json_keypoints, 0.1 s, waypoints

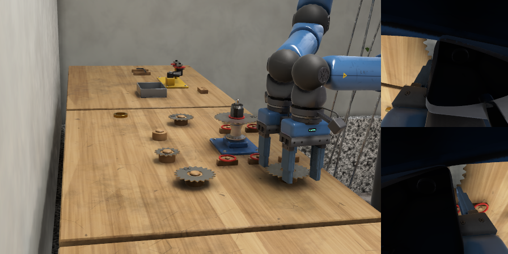R 373 204 31, 0 -2 -100, 99 12 -1, 58. L 361 313 33, 0 2 -100, -99 -12 0, 58. Base. Camera 836 1271 430, -22 -94 -27, -97 22 3
{"right": {"points": [373.7, 205.6, 150.5, 334.3, 198.9, 30.8, 412.2, 208.3, 30.3]}, "left": {"points": [360.4, 310.5, 153.2, 322.1, 308.2, 33.0, 399.2, 317.5, 33.4]}, "base": [0.0, 0.0, 0.000]}

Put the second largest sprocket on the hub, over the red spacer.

{"right": {"points": [373.9, 208.0, 152.3, 335.6, 204.1, 32.2, 412.7, 211.9, 32.3]}, "left": {"points": [360.4, 309.3, 152.6, 326.8, 305.5, 32.6, 393.8, 313.7, 32.6]}, "base": [0.1, 0.0, 0.000]}
